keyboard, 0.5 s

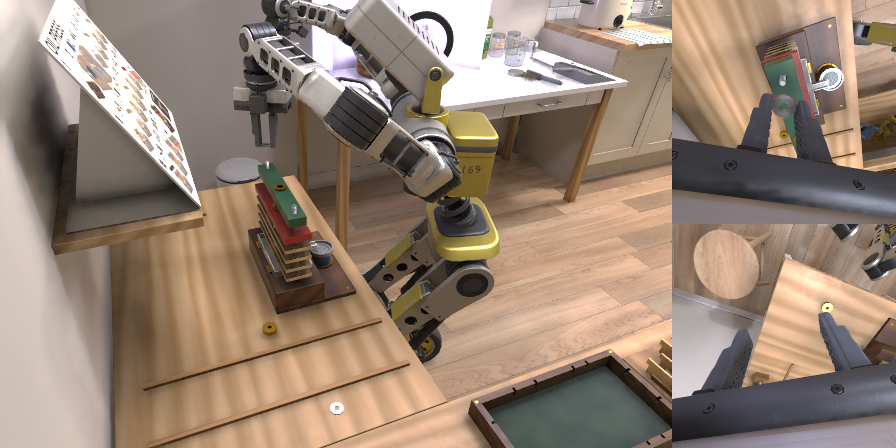R -150 442 1349, 0 100 0, 82 0 -57, 67. L -144 439 966, 0 100 -1, 99 -1 -15, 22. Base. Camera 1539, 1 56 83, 100 -2 0

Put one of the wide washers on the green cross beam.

L> a1 f9 w6 q1 x10
